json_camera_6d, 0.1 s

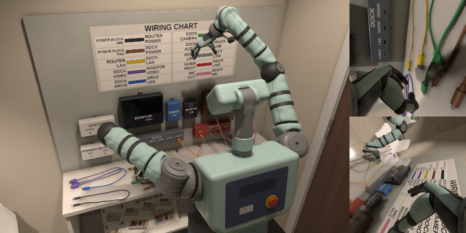R 136 -280 1170, 12 50 86, -98 19 2, 81, tips 13 -10 103, 18 89 104, 3 90 105. L -199 297 1282, -60 76 26, 27 49 -83, 13, tips 14 -21 91, 14 -57 92, 5 -37 62. Base. Camera 921, 1 -88 -48
{"right": {"position": [0.136, -0.280, 1.170], "rotation": [0.154, 0.847, -0.509, -0.981, 0.192, 0.022], "gripper": 0.081, "thumb": [0.013, -0.010, 0.103], "index": [0.018, 0.089, 0.104], "middle": [0.003, 0.090, 0.105]}, "left": {"position": [-0.199, 0.297, 1.282], "rotation": [0.756, 0.422, 0.500, 0.271, 0.494, -0.826], "gripper": 0.013, "thumb": [0.014, -0.021, 0.091], "index": [0.014, -0.057, 0.092], "middle": [0.005, -0.037, 0.062]}, "base": [0.000, 0.000, 0.000]}

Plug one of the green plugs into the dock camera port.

{"right": {"position": [0.137, -0.280, 1.169], "rotation": [0.153, 0.847, -0.508, -0.981, 0.191, 0.022], "gripper": 0.081, "thumb": [0.013, -0.010, 0.103], "index": [0.018, 0.089, 0.104], "middle": [0.003, 0.090, 0.105]}, "left": {"position": [-0.198, 0.314, 1.289], "rotation": [0.815, 0.373, 0.444, 0.239, 0.480, -0.844], "gripper": 0.013, "thumb": [0.014, -0.021, 0.091], "index": [0.014, -0.057, 0.092], "middle": [0.005, -0.037, 0.062]}, "base": [0.000, 0.000, 0.000]}
